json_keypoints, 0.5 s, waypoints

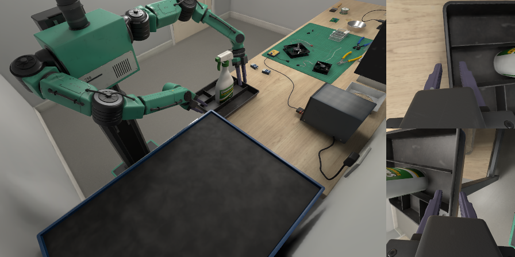R 309 291 40, 15 60 -79, -9 -78 -62, 30. L 342 584 34, 39 -19 -90, -11 -98 16, 30. Camera 812 -232 752, -48 43 -76, 73 68 -9
{"right": {"points": [291.4, 219.1, 134.4, 311.6, 310.5, 55.3, 307.2, 271.8, 24.9]}, "left": {"points": [295.4, 607.1, 142.0, 339.6, 559.5, 38.1, 345.4, 608.5, 30.1]}}

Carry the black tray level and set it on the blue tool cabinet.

{"right": {"points": [292.6, 220.1, 129.6, 311.6, 299.9, 41.5, 309.8, 284.3, 29.2]}, "left": {"points": [296.6, 606.5, 135.4, 342.6, 573.9, 29.0, 344.9, 593.6, 25.8]}}
